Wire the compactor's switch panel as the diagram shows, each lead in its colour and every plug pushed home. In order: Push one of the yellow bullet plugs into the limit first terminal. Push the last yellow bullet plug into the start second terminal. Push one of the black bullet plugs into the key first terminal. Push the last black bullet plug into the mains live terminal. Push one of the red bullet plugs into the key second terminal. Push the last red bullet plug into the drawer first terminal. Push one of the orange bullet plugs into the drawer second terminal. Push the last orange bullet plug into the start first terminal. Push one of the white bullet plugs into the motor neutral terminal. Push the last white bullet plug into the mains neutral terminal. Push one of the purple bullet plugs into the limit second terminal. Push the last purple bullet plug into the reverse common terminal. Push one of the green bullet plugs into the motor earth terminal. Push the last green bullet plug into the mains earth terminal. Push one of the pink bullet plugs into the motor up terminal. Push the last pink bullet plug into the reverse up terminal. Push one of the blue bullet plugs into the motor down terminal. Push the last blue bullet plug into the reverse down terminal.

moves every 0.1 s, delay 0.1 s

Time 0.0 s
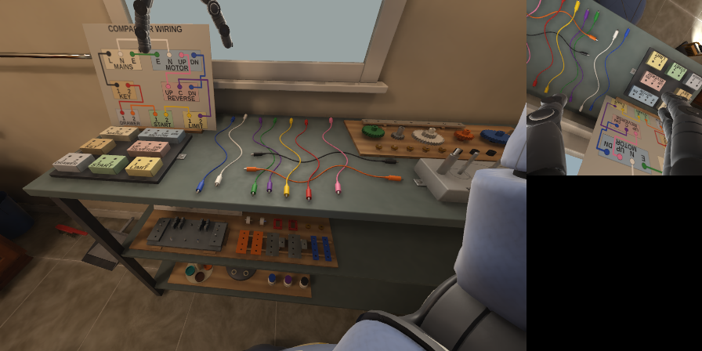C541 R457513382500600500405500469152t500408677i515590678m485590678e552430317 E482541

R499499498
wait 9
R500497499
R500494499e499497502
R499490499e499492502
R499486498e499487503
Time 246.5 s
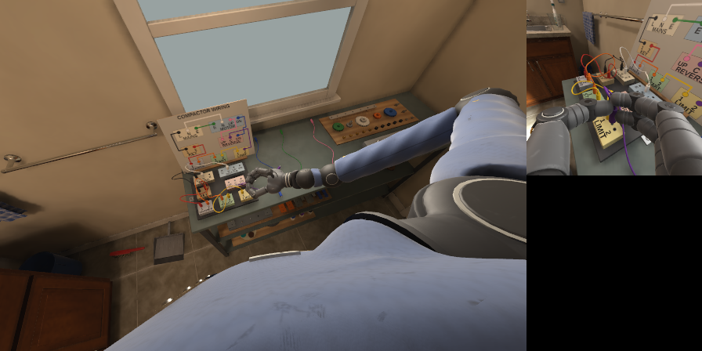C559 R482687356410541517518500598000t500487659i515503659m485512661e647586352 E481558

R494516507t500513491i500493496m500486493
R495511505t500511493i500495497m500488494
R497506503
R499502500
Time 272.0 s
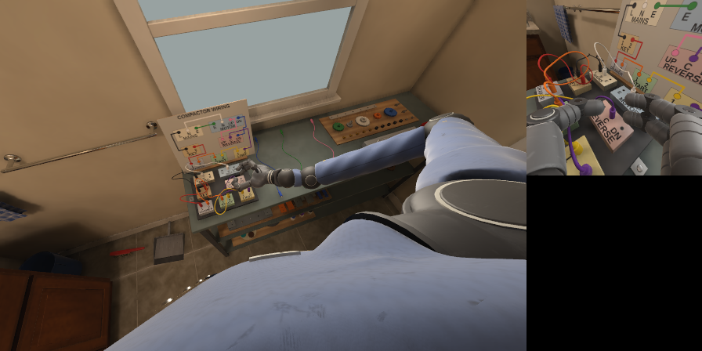C559 R469691370415542532535499594028t500474659i515525660m485524660e639604351 E481558

R519469513512492487500e521459501
R524477524517488480500e517454504
R527485530519484476500e513454506
R529489533520481474500e507456508
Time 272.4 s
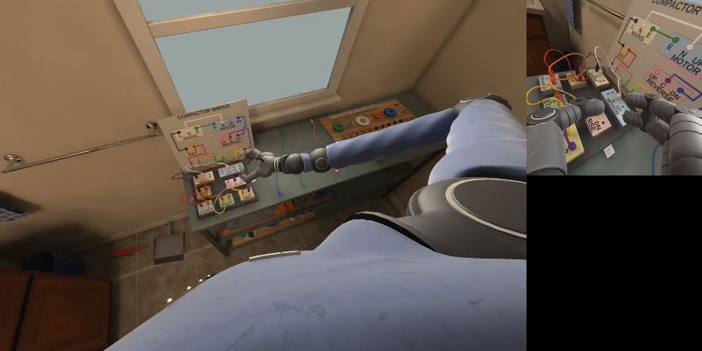C559 R478678375420551531523478595028t500474659i515524660m485524660e647587352 E481558

R530491534520479473500
R530492535518477472500
R530493535516476473500
R529494537515474473500e487469518
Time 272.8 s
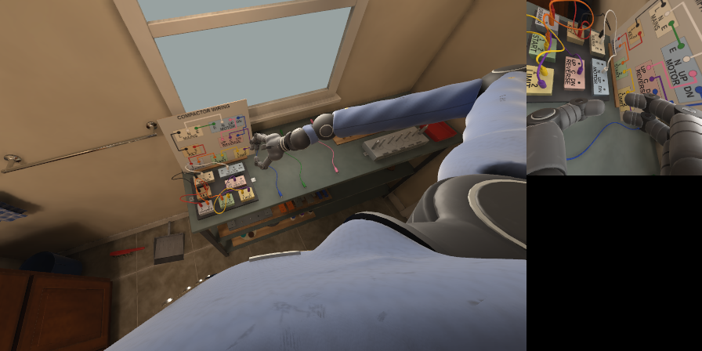C559 R489675388432568528487451586027t500475659i515524660m485524660e649571355 E481558

R528497539513474474500e482471521
R526502541511474476500e478476522
R525508545509475477500e474481524
R523514547507476479500e470487525
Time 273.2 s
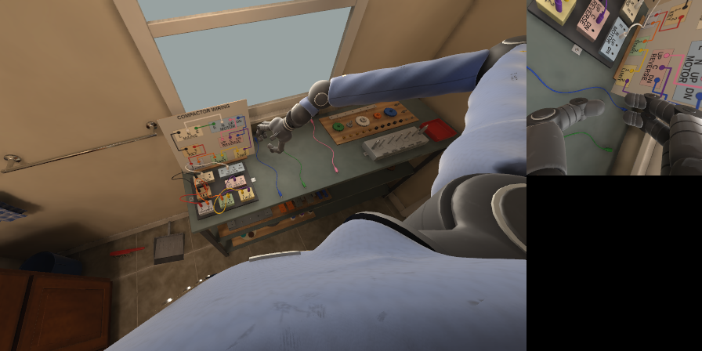C559 R504675406453585522435450557027t500475659i515524660m485524660e643560362 E481558

R522516549506475480500e466488526
R522517549505475481500e461489527
R522517550504475481500e457489528
R522517549502475482500e454492527
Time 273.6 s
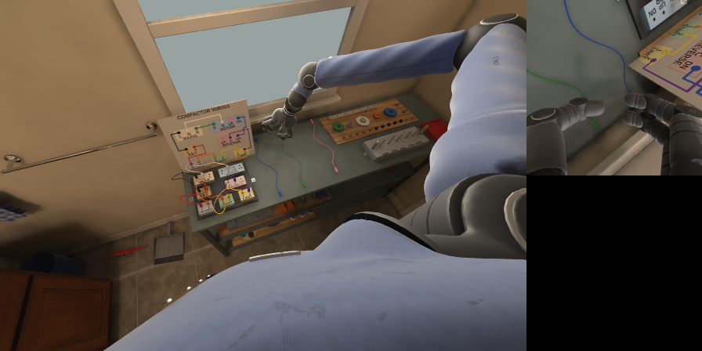C559 R514683427471594516408468523027t500475659i515524660m485524660e629554372 E481558

R521517548501475483500e450494527
R519520544501477484500
R516523537500481487500
R511526526500487491500
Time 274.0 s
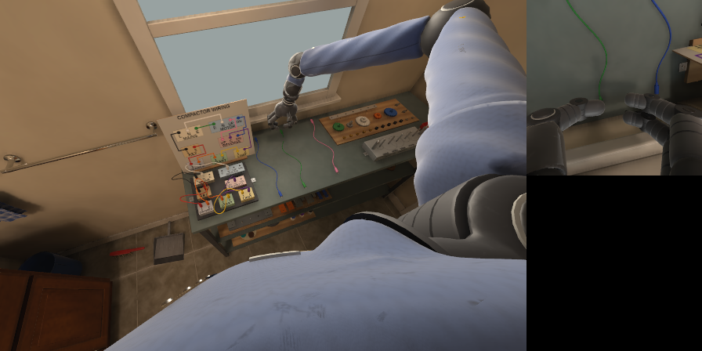C559 R524691447489599510401491487027t500475659i515524660m485524660e611551382 E481558

R505530516500493494500
R502531507501497497500
R499527503e483519505
R498521501
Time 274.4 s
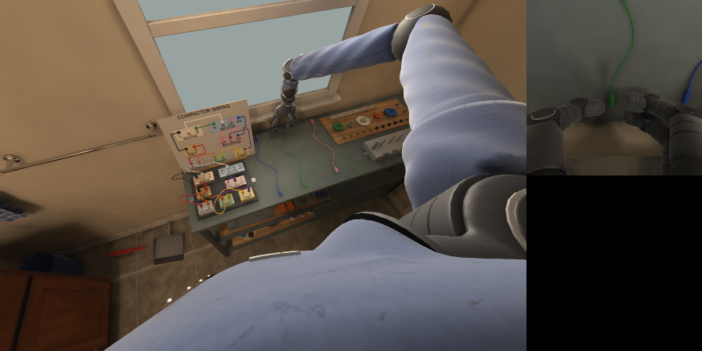C559 R528704456497600508404499474027t500475659i515524660m485524660e599557387 E481558

R497512500
R500505499
hold
hold
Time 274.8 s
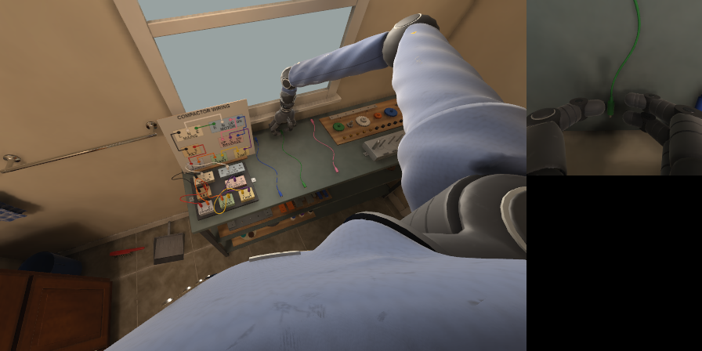C559 R528711456497600509404500474027t500475659i515524660m485524660e596560387 E481558

hold
hold
R501503500500500499500t500504500i500495500m500495500
R502508502499500499500
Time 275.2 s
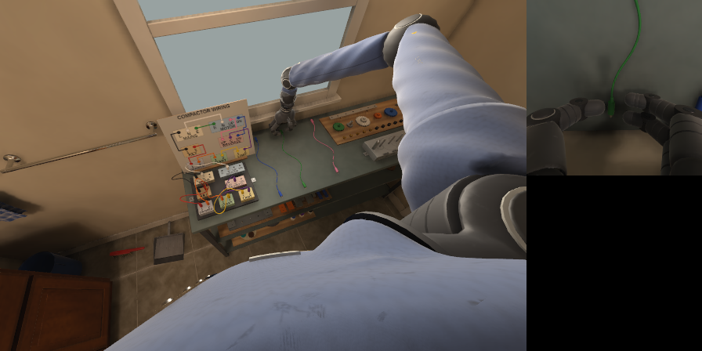C559 R528710456497600509404499474027t500475659i515524660m485524660e596560387 E481558

R501506501t500504500i500495500m500495500
R500501500t500503500i500495500m500495500
R500505498t500503500i500495500m500495500
R500510498t500503500i500495500m500495500
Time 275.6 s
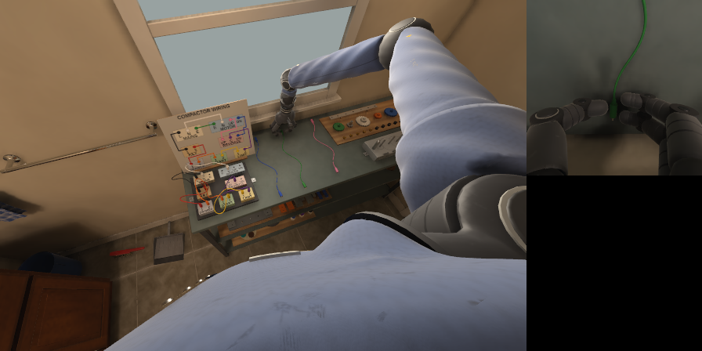C559 R529713457498600508404500474016t500480659i515518660m485518660e594562387 E481558

R500508498t500504500i500495500m500495500
Rt500504500i500495500m500495500
Rt500504500i500496501m500495500
Rt500499499i500495500m500500499
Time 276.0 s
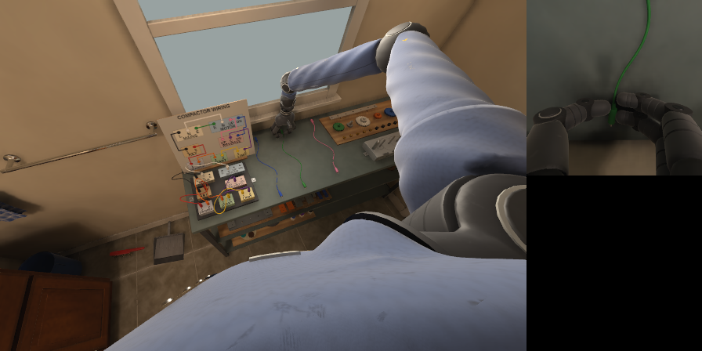C559 R529717457498600508404500474006t500484659i515512660m485513661e594565388 E481558

Ri500495500
Ri500495500
Ri500495500
Ri500495500
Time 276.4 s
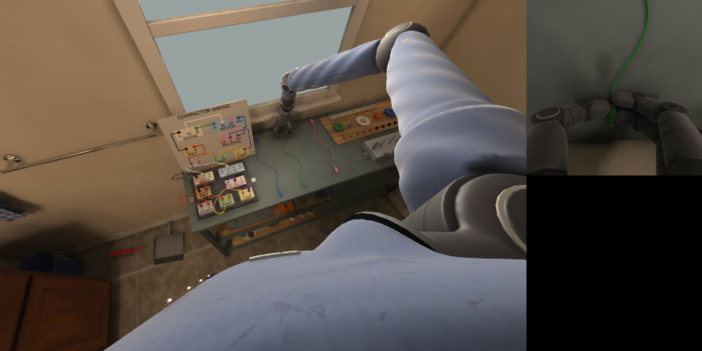C559 R529717457498600508404500474006t500482658i515507660m485513660e594565388 E481558

Rt500504499i500499499m500498499
Rt500505499m500497499
Ri500500499
hold
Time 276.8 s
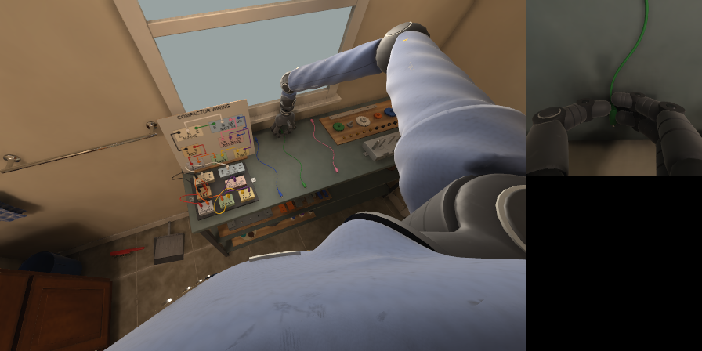C559 R529717457498600508404500474002t500484658i515505659m485513660e594565388 E481558

Rt500503499
hold
hold
Rm500496499
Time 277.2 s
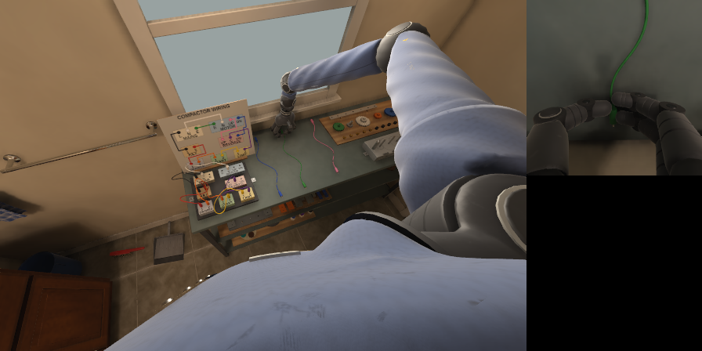C559 R529717457498600508404500474002t500485658i515505659m485513660e594565388 E481558

hold
hold
R499495499
R499490499
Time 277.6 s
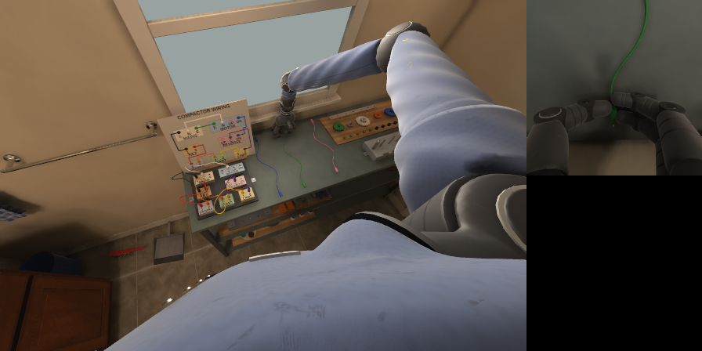C559 R529716457498600508404500474002t500485658i515505659m485513660e594565388 E481558

R499483498500501500500
R500476495500502500500t500504498i500497499m500496498e505489500
R501469490499504501500t500505498e511484498
R503462484498507502500m500495498e519481495
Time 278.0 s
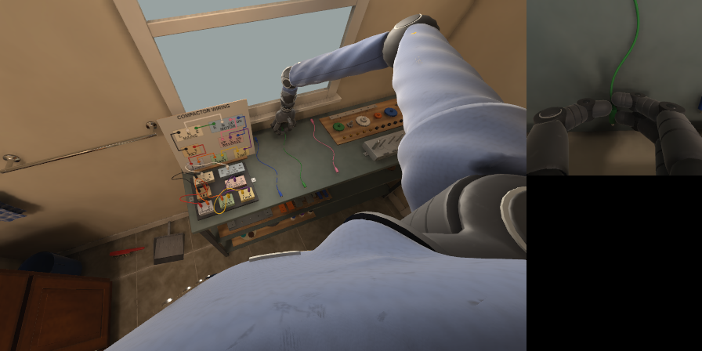C559 R529710456498600508403500475001t500485658i515505659m485512660e596561387 E481558

R506457476496510502500t500506497i500496498
R506455469495513503500m500494498
R507453466494515503500t500507496m500494497
R507453465493515503500i500495498m500493497
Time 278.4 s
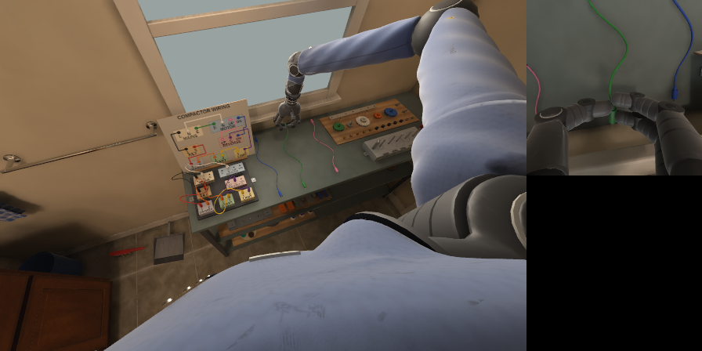C559 R531693447495600505401496489000t500485659i515504659m485512660e609552383 E481558

R507452465493516503500t500508496e530482485
R507454464493516503500t500509495i500495497
R507452464493515502500i500494497m500492496
R508454464492515502500t500510495m500491496e526487483
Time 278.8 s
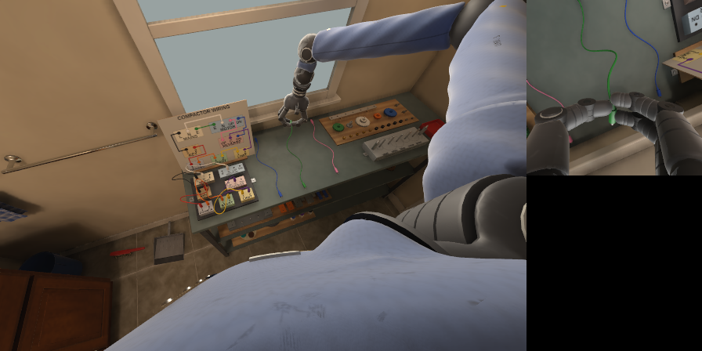C559 R534672431490599498402490516000t500486659i515504660m485512660e624544376 E481558

R507453465492516502500t500510494i500493496e526486482
R507453465492516502500e526488481
R507452465492515501500t500511493i500493496m500490495e523489482
R507452464492515501500e522488481
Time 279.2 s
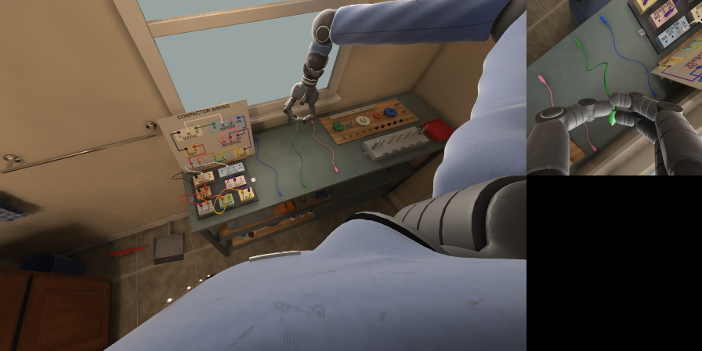C559 R538651416485599491408490539000t500486659i515503660m485512661e636538367 E481558

R507453464491515501500t500512492i500492495m500489494
R507452465491515501500
R505454465491515500500t500513492i500491495m500488494
R502457466491515501500e518492482
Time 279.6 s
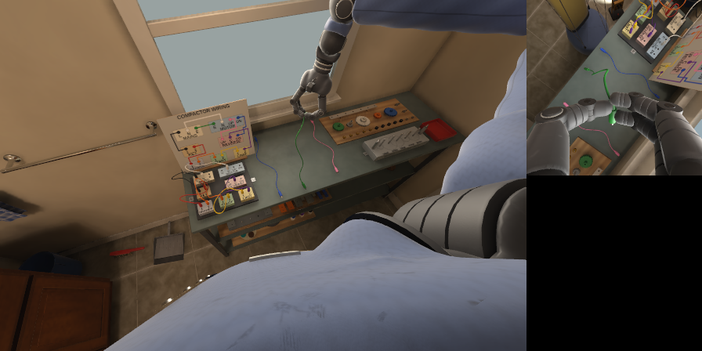C559 R541631402481597485419493559000t500486659i515503659m485511661e647533358 E481558

R492466471492514503500t500514491i500491494e512491486
R481479476494513505500t500515491i500490494m500487493e509498490
R468497483495512507500e506507496
R460514491496511510500t500516490m500486493e503516500
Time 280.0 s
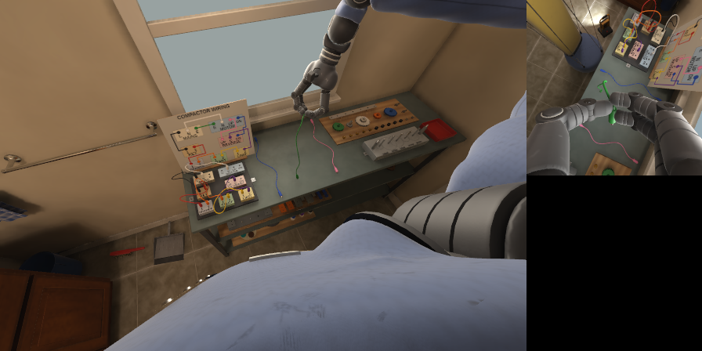C559 R536620391472594481434496575000t500486660i515502660m485511661e653530352 E481558

R457528496497511512500t500516489i500489493m500486492e501521501
R457535499497512512500
R458538499497511513500t500517488i500488492m500485491
R459539499497511513500
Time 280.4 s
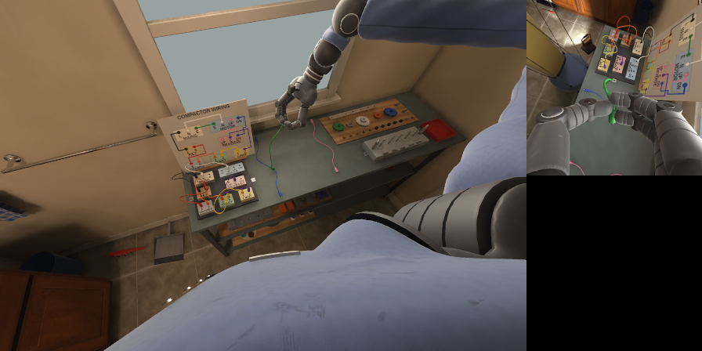C559 R517632389456588482447491585000t500486660i515502660m485511661e652537354 E481558

R458540499497511514500
R458540499497511514500t500519488i500487492m500484491e496530505
R458540499497511513500
R458541499496510513500t500519486i500487491m500483490
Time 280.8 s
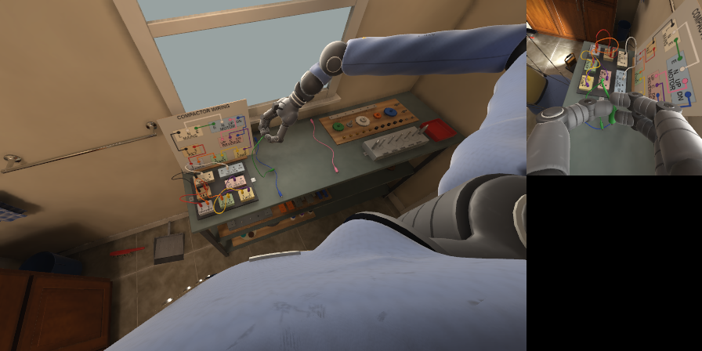C559 R499649389438577485463488592000t500486660i515502660m485511661e649549357 E481558

R459541500495510514500t500520486i500486491m500482490
R459541500495510514500t500520485i500486490e485539508
R457538498495509514500t500521485i500485490m500482489
R455535495494509514500m500481489
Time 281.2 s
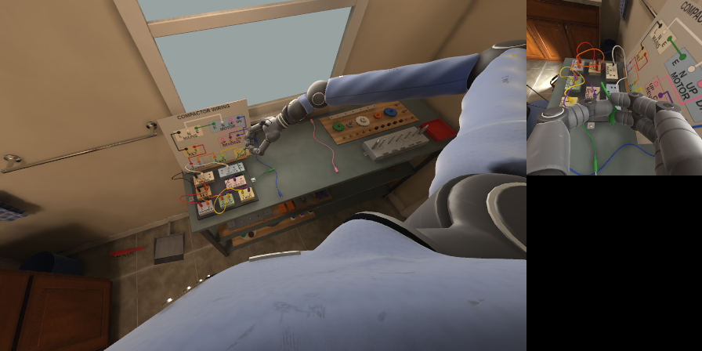C559 R481666389423563488477491597000t500486660i515502660m485511661e642564362 E481558

R453529490494508513500t500522484i500485489
R451524486494508513500e475544506
R452520484495506511500e472540507
R454519485496505508500e472538506
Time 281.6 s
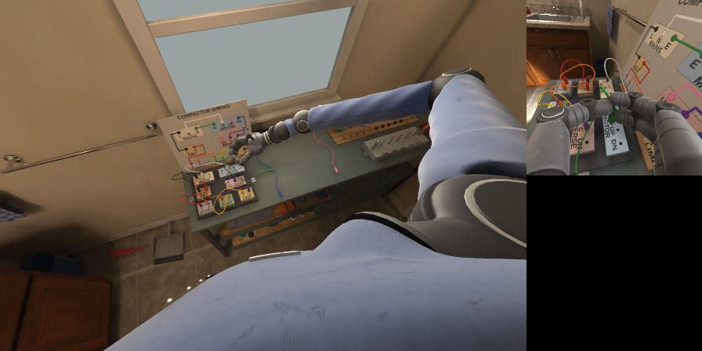C559 R461678385412547491489498599000t500487660i515502660m485511661e631582366 E481558

R463518491498503505500e474531505
R473518498500502503500e479523504
R483519504e482517504
R489521507e485514503
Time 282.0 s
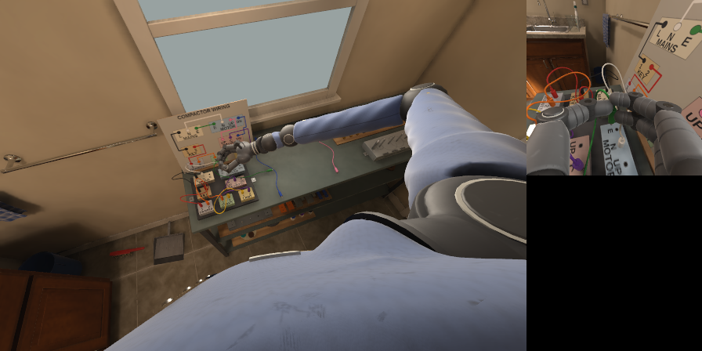C559 R448684383409541492492500600000t500487660i515502660m485511661e620594369 E481558

R492519509e487512502
R493516507e489510501
R495511505500501500500e492507501
R497506503e495505500
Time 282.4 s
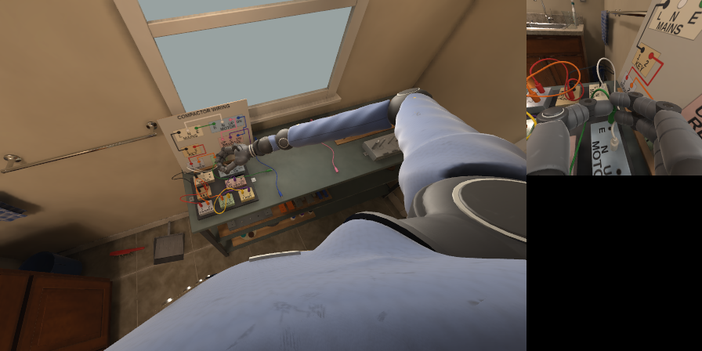C559 R444693386409541493492500600000t500487660i515502660m485511661e614599370 E481558

R499502501t500521484
Rt500518487i500488491m500484491
Rt500515490i500490494m500487493
R499499499t500512492i500493495m500489494
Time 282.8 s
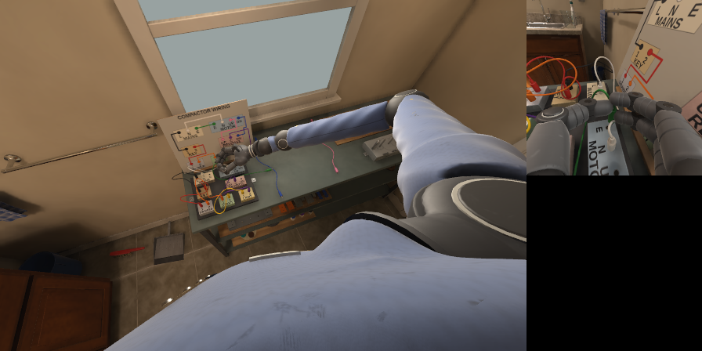C559 R443695388409541493493500600000t500486660i515502660m485511661e613600370 E481558

hold
hold
hold
hold
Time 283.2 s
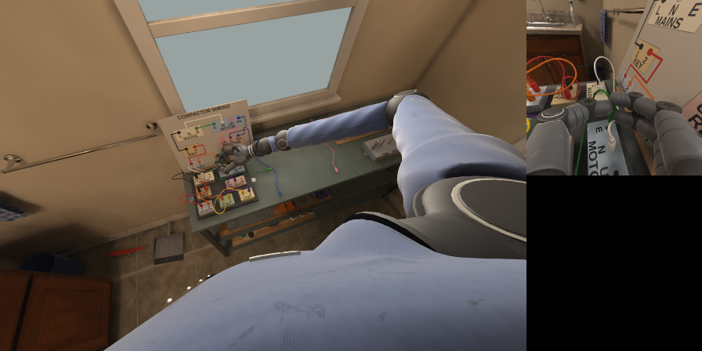C559 R443695388409541493493500600000t500486660i515503660m485511661e613600370 E481558

hold
hold
R500500498
R500504496
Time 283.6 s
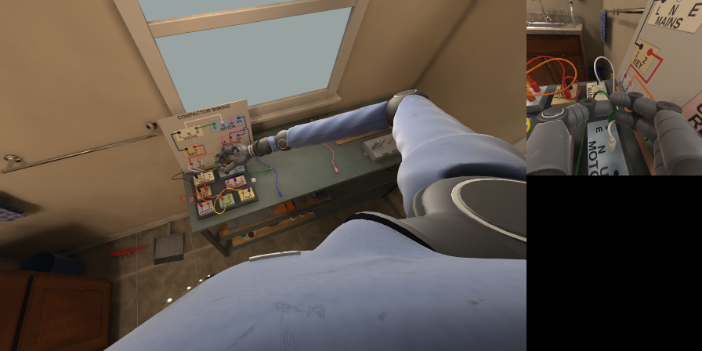C559 R443695388409541493493500600000t500486660i515502660m485511661e613600370 E481558

R500508493
R499508494
R497506497
R496505498
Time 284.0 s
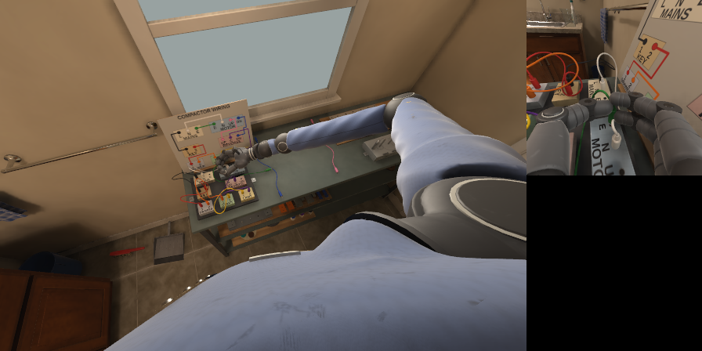C559 R443698386409541493493500600000t500486660i515502660m485511661e613602370 E481558

R497505498
R499505498
R502506498t500514491i500491494m500488494
R505507498t500516489i500489493m500486493
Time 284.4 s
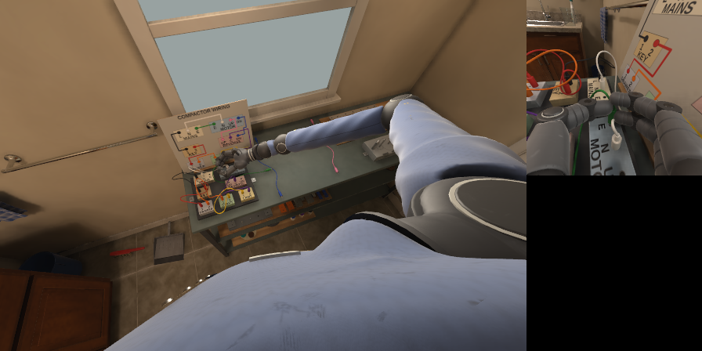C559 R443700386409541493493500600000t500486660i515502660m485510661e611604370 E481558

R509509498t500518488i500488492m500485492
R511511497t500520486i500486491m500483490
R511513497t500522484i500485489m500481488
R508511498t500523483i500484489m500479486
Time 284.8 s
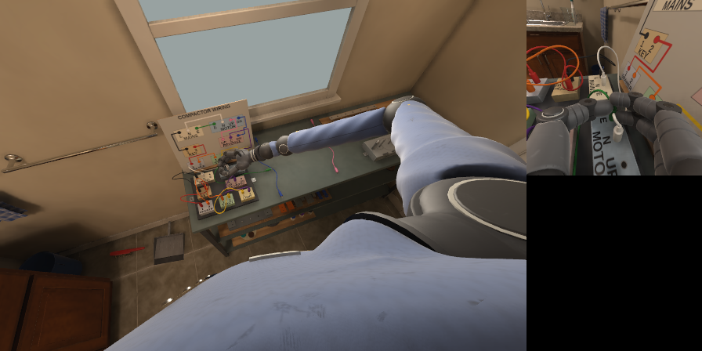C559 R445701386409540493493500600000t500487660i515502659m485512662e613604369 E481558

hold
hold
R503505498t500520485i500488491m500482488e499498502
R500502498t500508492i500501497m500494493
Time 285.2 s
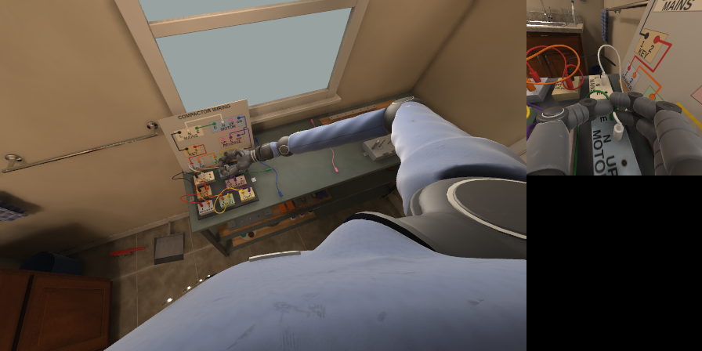C559 R446701387408540493493499600000t500487660i515502659m485512662e614605369 E481558

R500501499t500493499i500517501m500507497
Rt500488499i500521501m500512498
R501500499t500487500i500522503m500514500
Rt500489500i500511501m500512501
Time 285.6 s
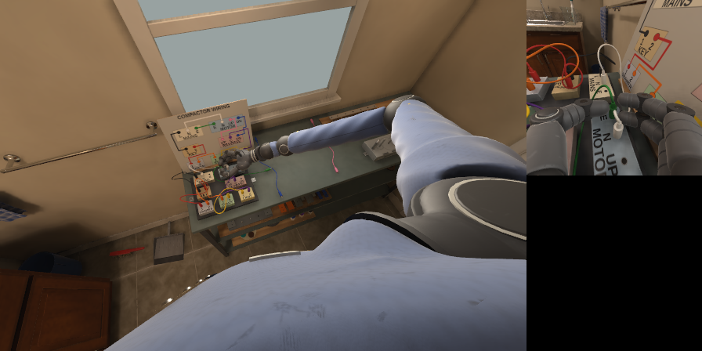C559 R445701386409541493493500600012t500481658i515514659m485517659e613604369 E481558

Rt500493500i500504500m500506500
Rm500500501
Ri500499500m500497500
R500498498t500499500
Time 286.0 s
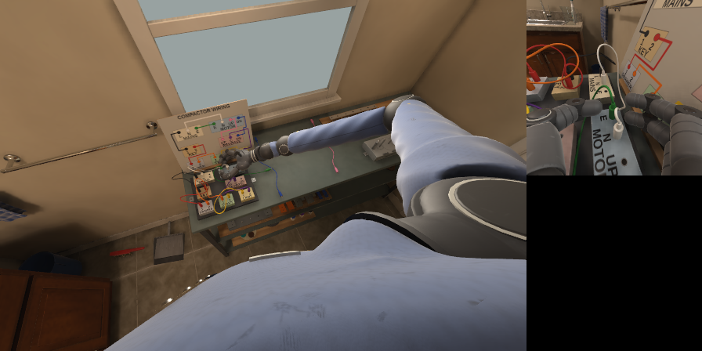C559 R445701386409541493493500600033t500471658i515525660m485527660e613604369 E481558

R500495498t500501500
R500489498t500502500
R500481499t500503500
R501473499t500503500
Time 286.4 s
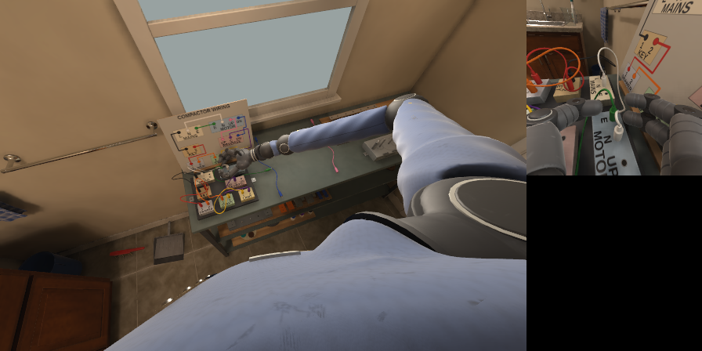C559 R446698385409541494493500600031t500471658i515524660m485524660e614603369 E481558

R506467499500499498500e513478503
R513462499501499496500e517468504
R523462500503498490500t500501500
R530465501506497483500
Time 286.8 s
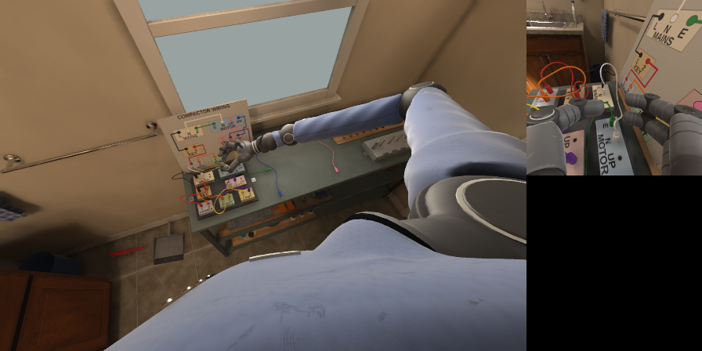C559 R450685386411545493492499600028t500474658i515524660m485524660e620594370 E481558

R535473501507496475500e514457505
R537481501508495470500e503468507
R539487502508494467500e490468514
R540491502508493466500e473462523
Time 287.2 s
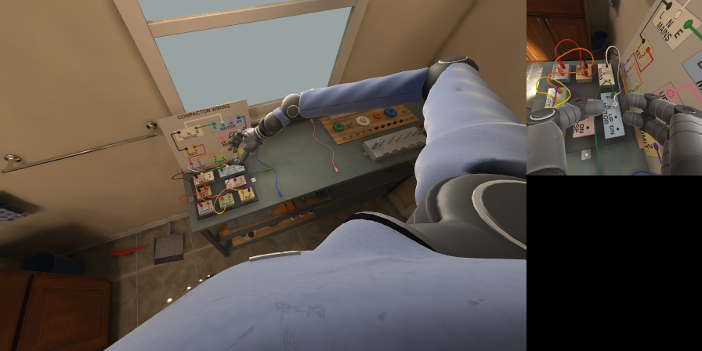C559 R466675387433574496485492599028t500474659i515524660m485524660e625577372 E481558

R541495503507492464500e460459529
R545502502506492462500e446460532
R545508503506492463500e438464531
R540516503505493467500e437471527
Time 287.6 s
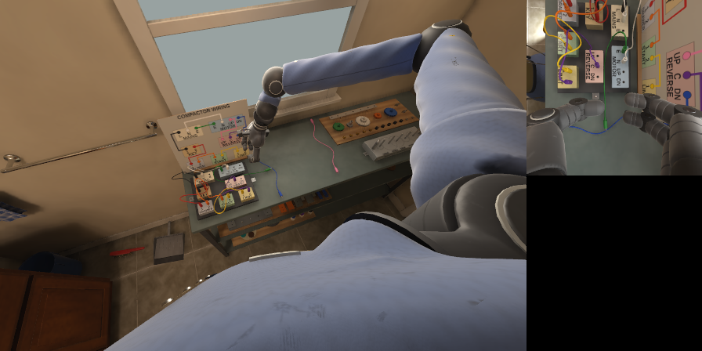C559 R486676388476597500471493595028t500474659i515524660m485524660e612561381 E481558

R531524502503495474500e446487520
R520532500501496483500e461506512
R511539499501498490500e476521506
R506542499e485526502
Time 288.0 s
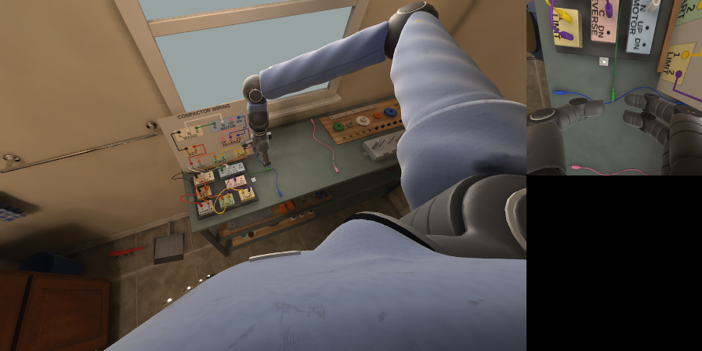C559 R499688389506600503463500593028t500474659i515524660m485524660e593555389 E481558

R502542499e491526500
R501539499
R500530499e500528496
R500521499e503522496
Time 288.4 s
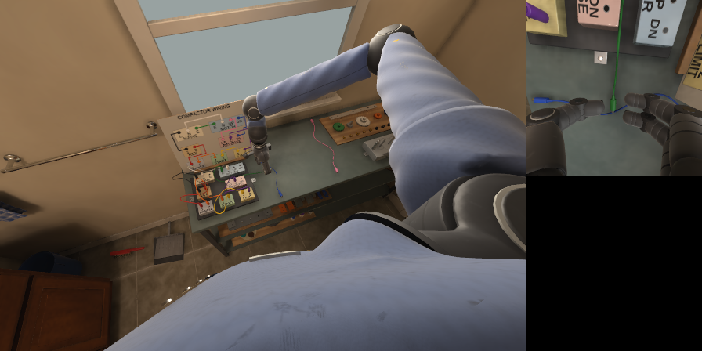C559 R500706389509600503463500593028t500474658i515524660m485524660e587566389 E481558

R500512498e501511498
Re501504499
R499499499
hold
